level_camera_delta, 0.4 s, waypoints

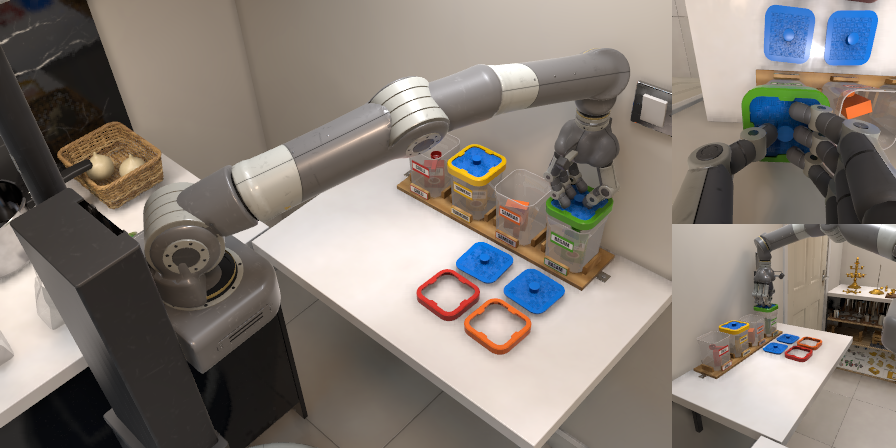R 379 1005 1128, 0 100 0, -69 0 73, 18, tips 0 -20 175, 30 14 177, 0 21 178, -30 15 176. Camera 1193, -8 67 74, 99 11 0

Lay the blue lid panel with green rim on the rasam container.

R500518502500500500485t500506498i500500500m500493498r500501500
